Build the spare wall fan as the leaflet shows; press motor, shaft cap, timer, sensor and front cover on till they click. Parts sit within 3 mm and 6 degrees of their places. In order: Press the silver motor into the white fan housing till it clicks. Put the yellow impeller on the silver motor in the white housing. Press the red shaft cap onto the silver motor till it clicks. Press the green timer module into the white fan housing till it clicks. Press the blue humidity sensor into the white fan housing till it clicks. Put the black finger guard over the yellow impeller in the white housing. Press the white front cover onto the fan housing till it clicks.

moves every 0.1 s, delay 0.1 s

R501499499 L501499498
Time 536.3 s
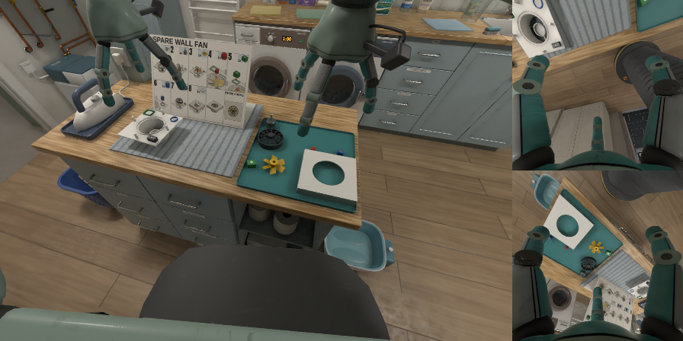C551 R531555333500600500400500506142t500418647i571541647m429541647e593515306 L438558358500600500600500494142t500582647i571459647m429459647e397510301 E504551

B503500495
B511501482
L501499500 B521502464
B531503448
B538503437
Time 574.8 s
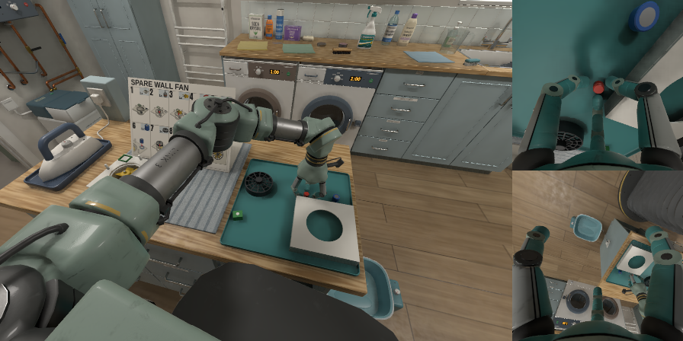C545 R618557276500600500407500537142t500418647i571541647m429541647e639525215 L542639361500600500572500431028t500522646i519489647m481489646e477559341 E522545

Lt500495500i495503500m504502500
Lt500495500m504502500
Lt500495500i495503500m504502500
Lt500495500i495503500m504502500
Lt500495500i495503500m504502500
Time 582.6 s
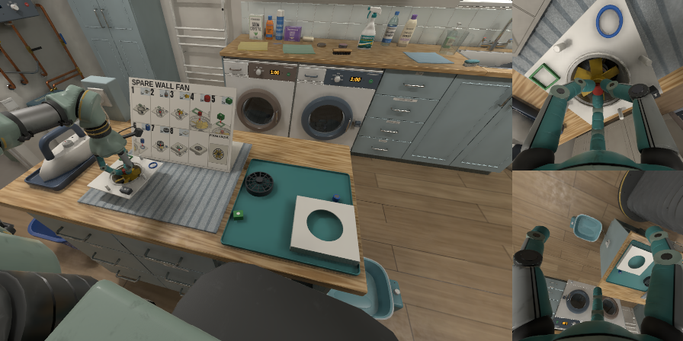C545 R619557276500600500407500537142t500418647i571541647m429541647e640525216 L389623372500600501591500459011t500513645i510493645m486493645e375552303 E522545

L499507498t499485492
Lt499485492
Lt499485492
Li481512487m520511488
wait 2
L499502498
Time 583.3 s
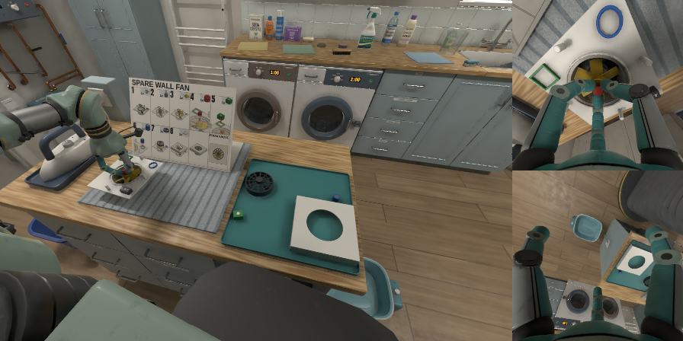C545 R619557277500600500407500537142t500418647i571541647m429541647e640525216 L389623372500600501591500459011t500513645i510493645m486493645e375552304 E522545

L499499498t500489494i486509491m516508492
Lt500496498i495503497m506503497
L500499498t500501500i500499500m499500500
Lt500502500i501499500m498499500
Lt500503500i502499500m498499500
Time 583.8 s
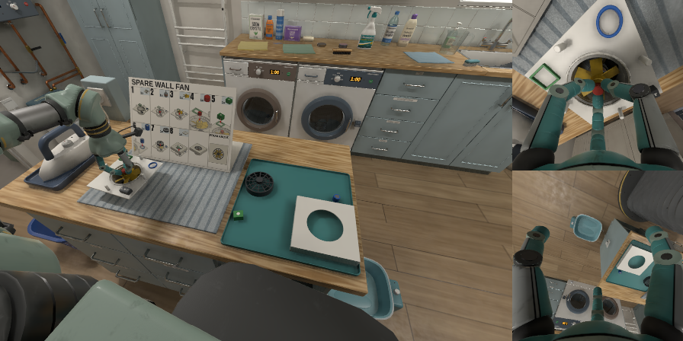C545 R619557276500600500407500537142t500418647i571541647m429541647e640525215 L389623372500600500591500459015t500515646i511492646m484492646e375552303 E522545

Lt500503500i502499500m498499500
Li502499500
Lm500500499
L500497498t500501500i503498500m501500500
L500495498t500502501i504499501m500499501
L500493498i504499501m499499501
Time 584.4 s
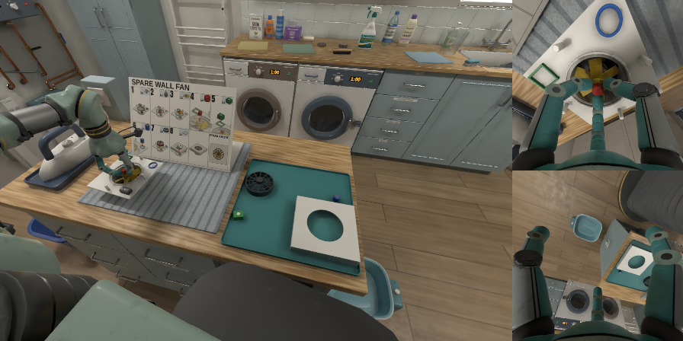C545 R619557276500600500407500537142t500418647i571541647m429541647e640525215 L389623371500600500591500459022t500519646i515490646m483491646e375552302 E522545

L500492498499500500500t500502501
L499492499
L499494499t500501500
hold
hold
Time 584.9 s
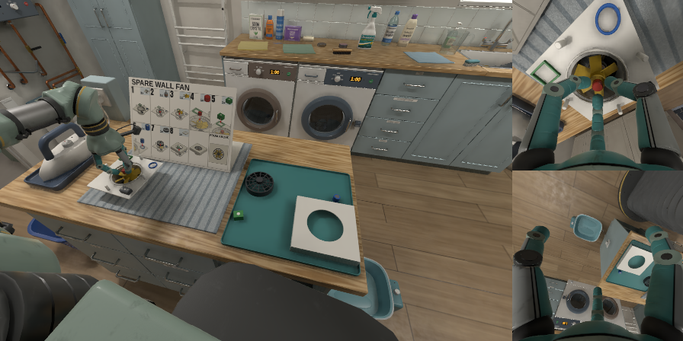C545 R619557276500600500407500537142t500418647i571541647m429541647e640525215 L388621371500600499591499459025t500521647i518490647m482490646e375552302 E522545

Lt500495500i496502500m503501500
Lm504502500
Lt500495500i496502500
Lt500495500i496503500m504502500
Lt500495500i496503500m504502500
Lt500500499i495503500m504502500
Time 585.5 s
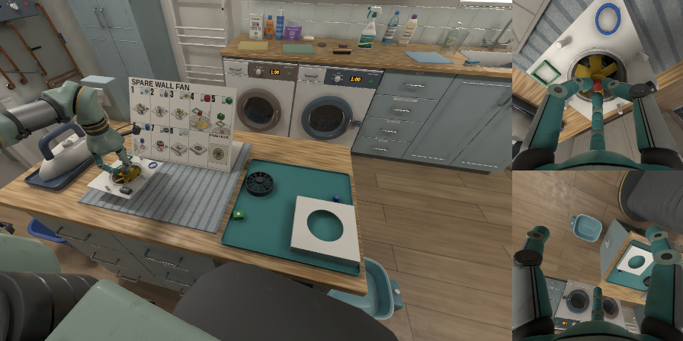C545 R619557276500600500407500537142t500418647i571541647m429541647e640525215 L388621371500600499591499459014t500515647i513492647m487492646e375552303 E522545

Lt500501499i500500499m504502500
Lt500494497i494503496m504503497
Lt500491497i492505495m506504496
Lt500492498
L500500499t500494498
L500502499
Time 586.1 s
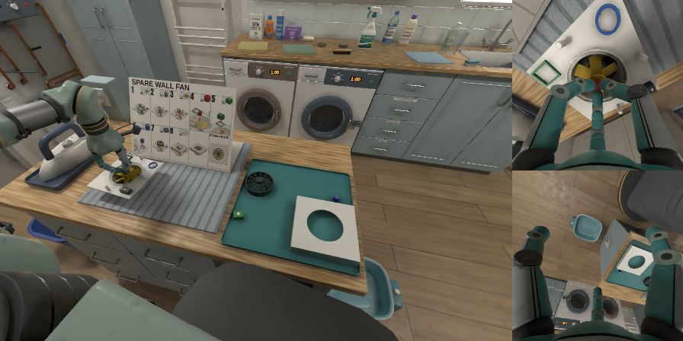C545 R619557276500600500407500537142t500418647i571541647m429541647e640525215 L388621371500600499591500459007t500512646i510494645m490494645e375552303 E522545

L500505499i495503498
L500506499
L500508499e503498503
L499510499e503499504
L499511498e503498504
Le502500503
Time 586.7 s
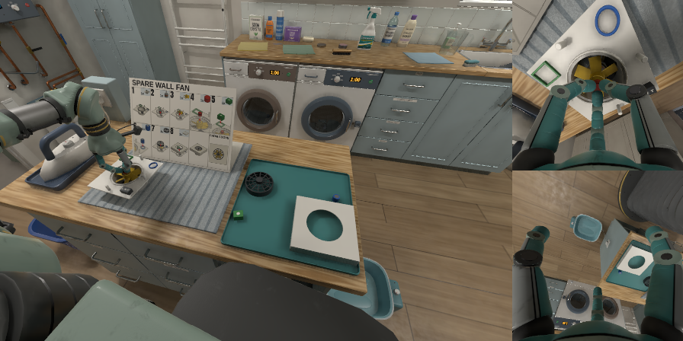C545 R619557277500600500407500537142t500418647i571541647m429541647e640525216 L389621372500600500591500459007t500511646i509494645m490494645e375551304 E522545

L498509498
L498503498
L498496498
L498491498
L499487498
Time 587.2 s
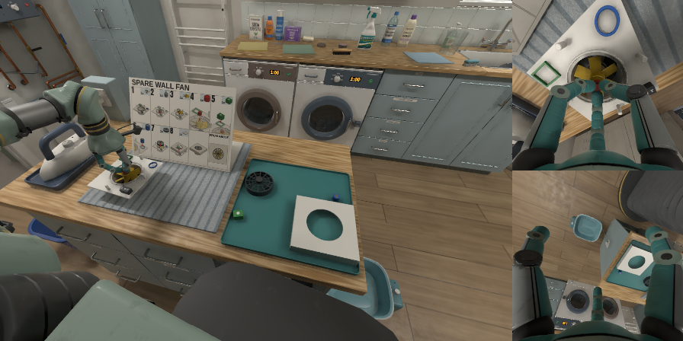C545 R619557277500600500407500537142t500418647i571541647m429541647e640525215 L389620371500600499591500459007t500511646i509494646m490494645e375550303 E522545

L500487498i495503498
L501489498t500498499i496502498m503502499
Lt500497499i495503497m504502498
L500496499t500499502i499501502m500500503
hold
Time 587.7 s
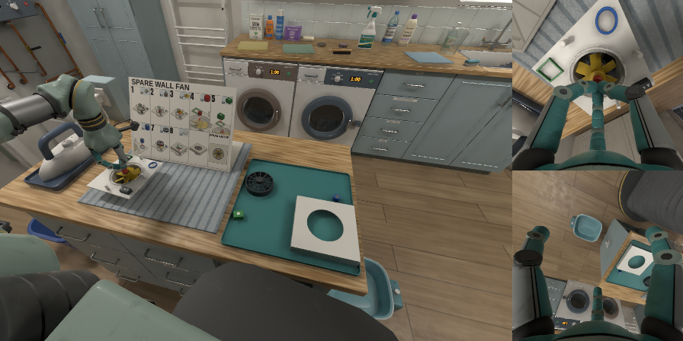C545 R619557276500600500407500537142t500418647i571541647m429541647e640525215 L389617371500600499591500459000t500508645i506496644m493496644e375550302 E522545

L500498499t500498501m501500501
Lt500496500i496502500m505502500
L502498498t500498499i498501499m503501499
L508498496500499500500t500505500i504498500m497498500
L517498493500497500500t500513499i512493499m488493499
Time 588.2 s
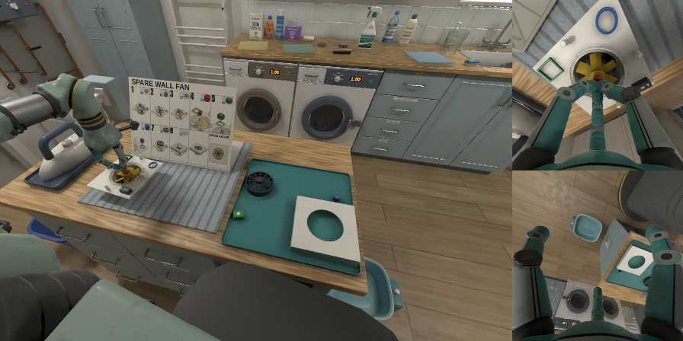C545 R619557276500600500407500537142t500418647i571541647m429541647e640525215 L389617371500600499591500459002t500509647i507495647m492495647e375550302 E522545

L532498487500495500500t500517500i516491499m484491499
L546498483500493500500t500515500
L556497479500491500500
L562497477500490500500i504498500
L564497476500490500500
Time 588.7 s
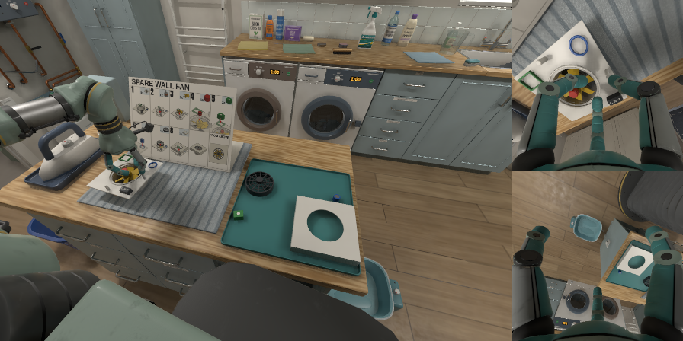C545 R619557276500600500407500537142t500418647i571541647m429541647e640525215 L407616365500600499595500468038t500527647i523487646m477487646e375550302 E522545

L564497477500490500500
L563497477500489500500
L564497477500489499500e518490523
L564498476500489499500e522488526
L564497476500490499500
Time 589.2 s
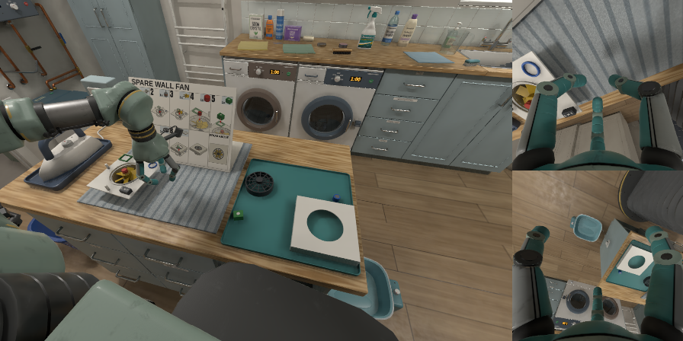C545 R619557276500600500407500537142t500418647i571541647m429541647e640525215 L434616356500600500598500483039t500528647i524486646m476486646e381547310 E522545

L563498476500490500500
L563497476500490500500
L563498476500489500500
L564497477500489499500
L564498477500489499500
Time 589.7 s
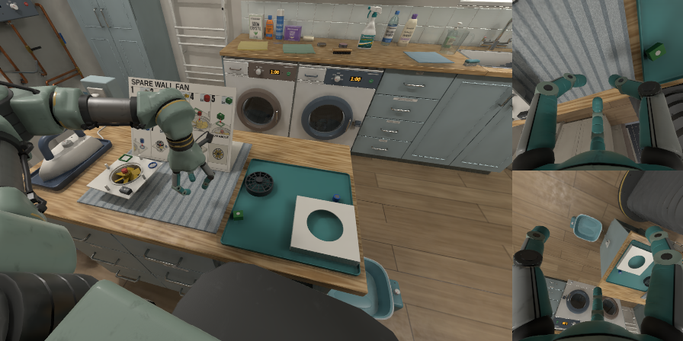C545 R619557276500600500407500537142t500418647i571541647m429541647e640525215 L460615347499600500600501497039t500528647i524486646m476486646e395543324 E522545

L562499477500490499500
L557502478500491499500
L549506481500492499500e548503525
L537514486500494499500e539508519
L524521490500496500500e528512514
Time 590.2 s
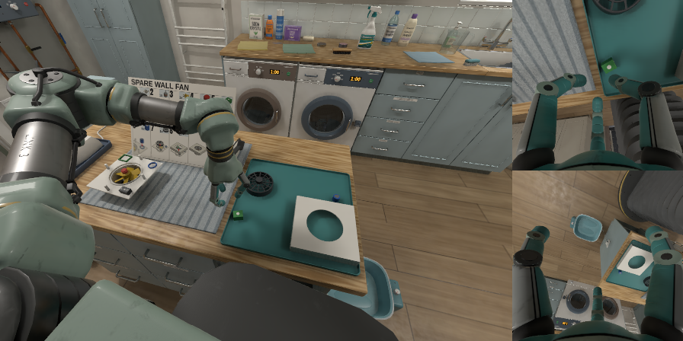C545 R619557276500600500407500537142t500418647i571541647m429541647e640525215 L483617339499600500600501510039t500528647i524486646m476486646e414544336 E522545

L512527494e517516509
L504526497
L500521499
L499515500
hold
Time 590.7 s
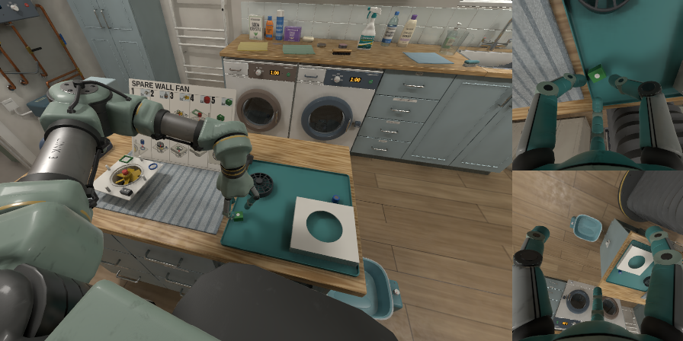C545 R619558276500600500407500537142t500418647i571541647m429541647e640526214 L486629338499600500599501511039t500528647i524486646m476486646e418551338 E522545

L499502499
hold
hold
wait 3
L499499500
L498499500
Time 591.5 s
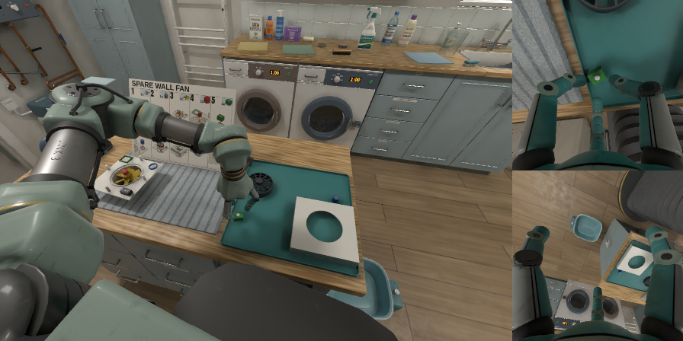C545 R619558276500600500407500537142t500418647i571541647m429541647e640526215 L486629338499600500599501511039t500528647i524486646m476486646e418551338 E522545

hold
hold
hold
L499505500500500499500
L499510500
L499517500
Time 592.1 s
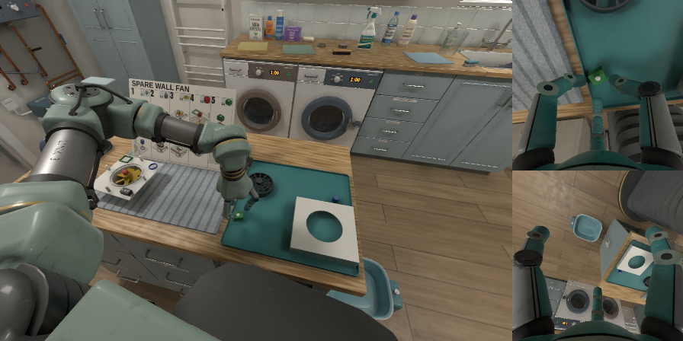C545 R619558276500600500407500537142t500418647i571541647m429541647e640526215 L485631338500600500599500511039t500528647i524486646m476486646e418552338 E522545

L499520500
L499518499
L499514499
L499507499
L499503499
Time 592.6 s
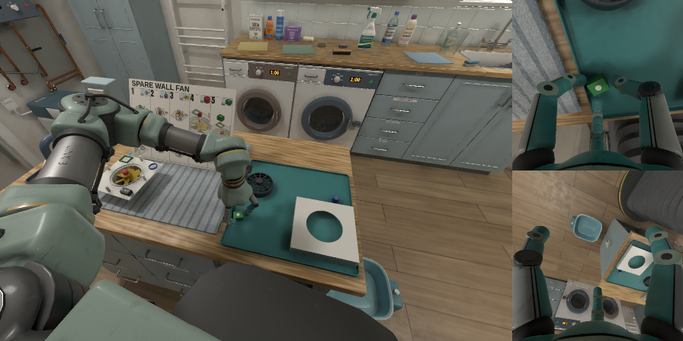C545 R619558276500600500407500537142t500418647i571541647m429541647e640526214 L485638338500600500599500511039t500528647i524486646m476486646e418557338 E522545

hold
Lt500495499i497502500m503502500
Lt500494499
Lt500494500m503502501
Lt500496500i496502500m504502500
Lt500496500m504502500
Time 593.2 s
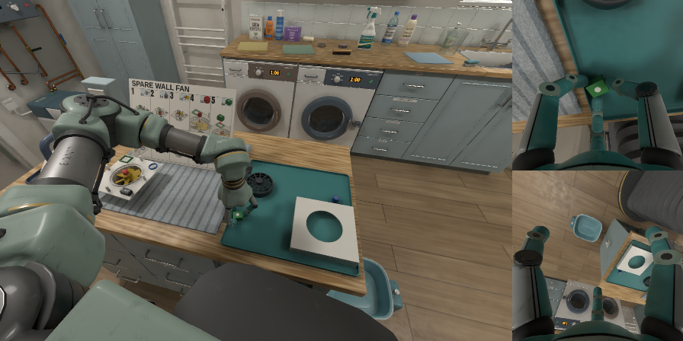C545 R619558276500600500407500537142t500418647i571541647m429541647e640526215 L485638338500600500599500511031t500521646i521488646m479488647e418557338 E522545

Lt500495500i496502500m505503500
Lt500498500i501500500m501500500
Lt500496498i494504497m507504497
Lt500491495i487508493m513508493
Lt500487493i481510490m518510490
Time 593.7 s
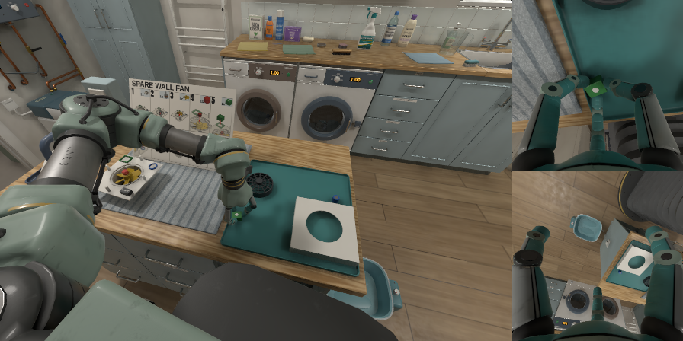C545 R619558276500600500407500537142t500418647i571541647m429541647e640526215 L485638338500600500599500511024t500518646i519490646m482490647e418557338 E522545

L499497499t500488494i483509491
L499487499
L497475500
L487467506500501500500
L473466513500503500500i483508492
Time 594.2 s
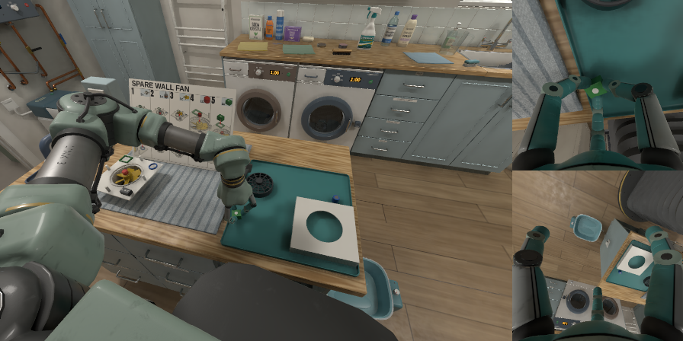C545 R619558276500600500407500537142t500418647i571541647m429541647e640526214 L485634338500600500599500511022t500517645i518490645m483491646e417553337 E522545

L457473520500505500500
L446480525500506500500
L440486529500507500500
L438487530500507500500
L438488531500507500500
